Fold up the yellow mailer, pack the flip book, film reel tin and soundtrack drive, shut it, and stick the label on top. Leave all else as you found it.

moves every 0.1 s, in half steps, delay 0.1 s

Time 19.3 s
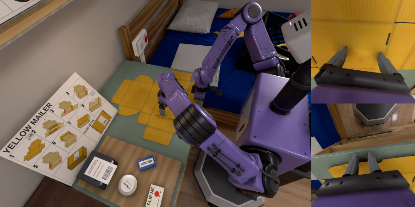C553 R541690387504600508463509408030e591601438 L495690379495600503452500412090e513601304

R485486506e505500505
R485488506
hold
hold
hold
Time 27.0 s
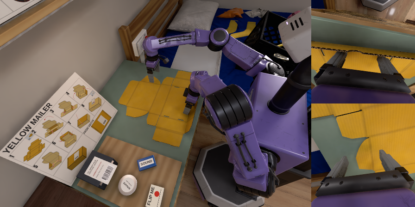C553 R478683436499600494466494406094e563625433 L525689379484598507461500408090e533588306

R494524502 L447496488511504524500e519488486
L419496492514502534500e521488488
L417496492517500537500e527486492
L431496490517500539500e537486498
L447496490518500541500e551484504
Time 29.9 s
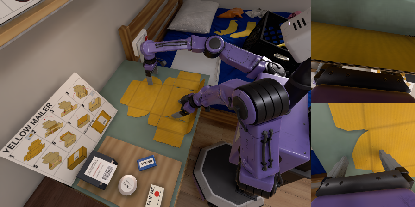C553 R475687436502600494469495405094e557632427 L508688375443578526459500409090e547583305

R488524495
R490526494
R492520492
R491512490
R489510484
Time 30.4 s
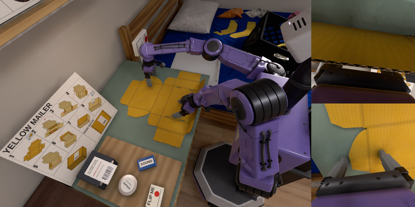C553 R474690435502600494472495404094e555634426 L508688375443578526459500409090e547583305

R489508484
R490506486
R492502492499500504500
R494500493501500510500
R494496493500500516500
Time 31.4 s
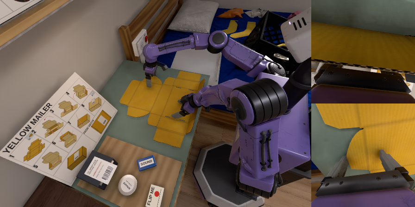C553 R473689433488599498469495405094e562627432 L508688375443578526459500409090e547583305

R489494497492514517500e526492526
R491492496487510514500
R493490496482504511500
R495490495478502510500
R495486495474502511500
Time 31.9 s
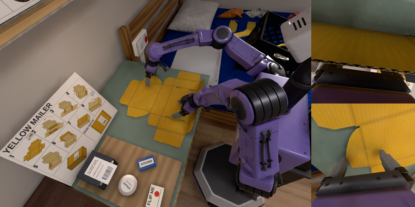C553 R472687433477597496463487408094e567625437 L508688375442578526459500409090e547583305

R495484495471502514500
R495482497468502513500
R495482497464502514500
R495482497463502515500
R496482499459502518500
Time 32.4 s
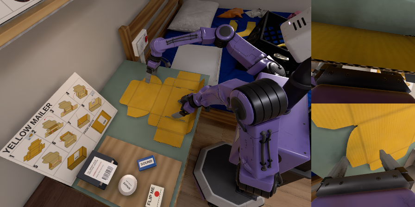C553 R472684434468593479464468412094e572627443 L508688375442578525460500409090e547583305

R496480499456502521500
R496478499454504521500
R494478502452504522500e533546534
R495476504450504522500e532552533
R495478504448504523500
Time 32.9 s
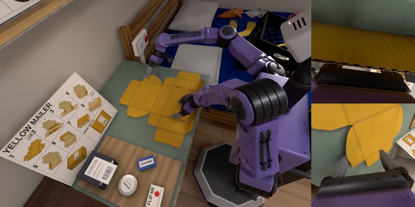C553 R472680435456579456469441425094e579633449 L508688375442578525460500408090e547583305

R495478505449502525500
R496480507448502523500
R496484507448502523500
R496494499448500523500
R495504489450500522500
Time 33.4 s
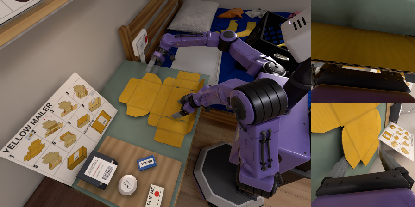C553 R472675435445552435479416450094e583643454 L508688375442578525460500408090e547583306

R491506474455500519500
R485504463464500514500
R481500453474498509500
R480498452483498505500
R483498469
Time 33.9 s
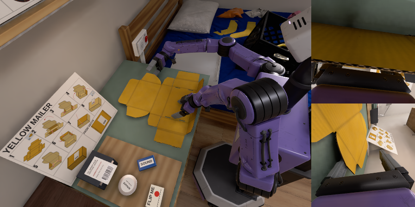C553 R471675431441526424491404475094e584652455 L508688375442578525460500408090e547583306

hold
R494502493
hold
hold
hold
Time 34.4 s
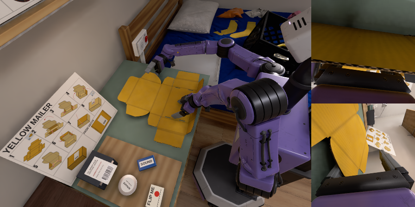C553 R470674427440522423492403478094e584653454 L508688375442578525460500408090e547583306

R497484490501498510500
R500464479504494522500
R520436474503488532500
R545420475503484539500e541502520
R571412472506482542500e566500527
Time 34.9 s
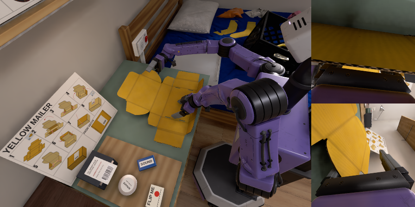C553 R471668424441517421504403476094e585653455 L508688375442578525460500408090e547583306

R593418468512482544500e583500531
R610432461518482543500
R621450458520480542500
R625472457522480542500
R627492456524482541500
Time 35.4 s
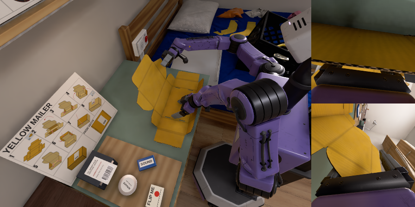C553 R491653417447509415535412469094e601653460 L508688375442578525460500408090e547583306

R621512458524484541500
R615530459523486539500
R604544463522488540500
R591552468517492539500
R573554473514496536500
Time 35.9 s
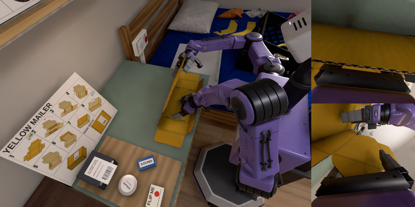C553 R515656409452509413561432460094e622652462 L508688375442578525460500408090e547583306

R559550479510498528500
R536538486
R513522496
R483488513496498485500
R459460532489498468500
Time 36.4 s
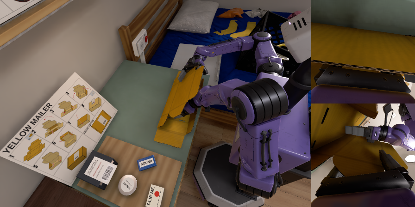C553 R524662405452506413572446457094e633652460 L508688375442577525460500408090e547583306

R436438560484500457500
R420432585482502451500e422500509
R411446604479506454500
R406466618477510455500
R411494627475514457500
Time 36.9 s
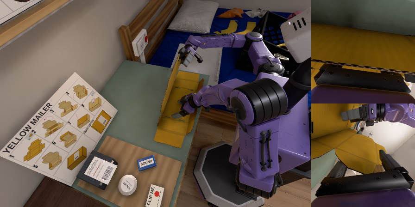C553 R512652418454509412554424464094e622652462 L508688375442578525460500408090e547583306

R422522628480514458460
R453554607491506461460
R483580580502498464462
R506598559511492466500
R515606548515490465460
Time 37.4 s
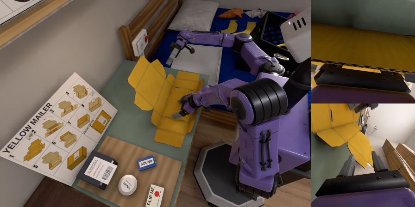C553 R503658439453515413531410468050e608652461 L508688375442578525460500408090e547583306

R504606536521494463460
R487602527527502463480e469502494
R477592515533508464500e472498495
R477578506536512465500
R484554502528508475500
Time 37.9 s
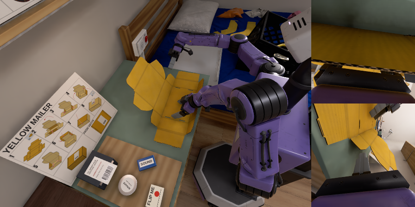C553 R503677444460539417509411455000e602653461 L508688375442578525460500408090e547583306

R488530503517506485500
R493514504
hold
hold
hold
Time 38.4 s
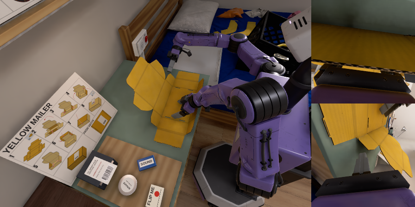C553 R501682445461550422500416446000e601651460 L508688375442578525460500408090e547582306

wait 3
R496504501
hold
hold
R482520472512502490500
R472530445523502485500
R493516438523502485500
R526488445
R556466447
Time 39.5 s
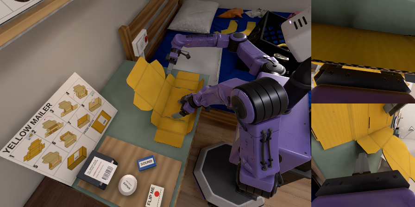C553 R499685438464558427495421439000e600649460 L508688375442578525460500408090e547582306

R567456436
R552464413
R531476396e534498503
R501496392
R479514402
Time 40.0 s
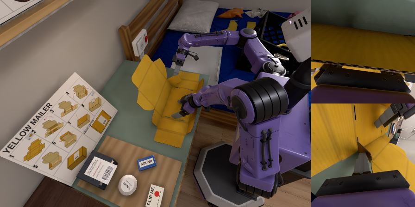C553 R510678424464561429493423437000e613646462 L508688375442578525460500408090e547583306

R466524422
R466526447
R494502485
R529476521498500499500
R568470541495500491500
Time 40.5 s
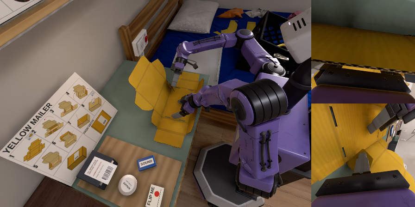C553 R506680410465561429493423437000e608646461 L508688375442578525460500408090e547583305

R597482550491500482500
R613498555488500472500
R619506562487500468500
R619512568487498468500
R616514571487498468500
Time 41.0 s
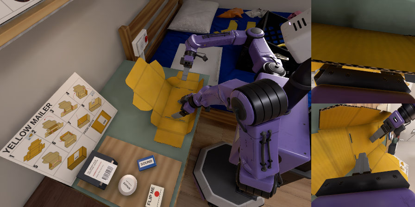C553 R524676418471561426484421441000e623646462 L508688375442578525460500408090e547583306

R617520563487498468500
R619526548489498468500
R620536514488498470500
R611540481489498474500
R572534447
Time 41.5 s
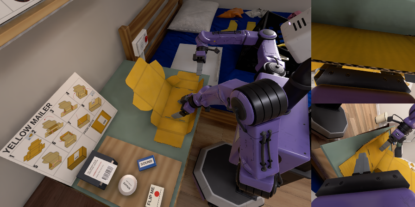C553 R548680428483559421469421448000e639648458 L508688375442578525460500408090e547583305

R524520431495500489500
R471500448
R433484477
R405474495
R392472491e396484529
